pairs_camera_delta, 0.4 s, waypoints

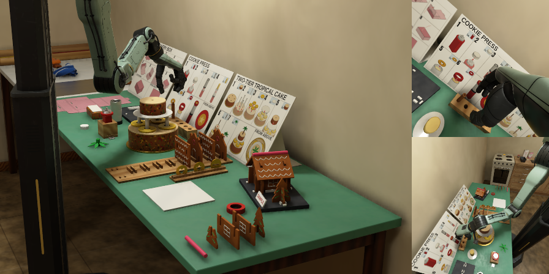R -153 -204 2729, -1 95 30, 86 -15 49, 49, tips 19 21 149, 31 89 150, 8 90 150, -14 48 80. Base. Camera 855, 0 -95 -32

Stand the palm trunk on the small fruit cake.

position x=+13 y=+25 z=+52 rotation rx=+1.2 ry=-3.0 rz=-1.3 grip=-18 thumb thumb_x=+0 thumb_y=+8 thumb_z=+0 index index_x=+0 index_y=-9 index_z=+0 middle middle_x=+0 middle_y=-10 middle_z=+0 ring ring_x=+0 ring_y=+0 ring_z=-1 | base forward=+0 left=+0 turn_left=+0.0
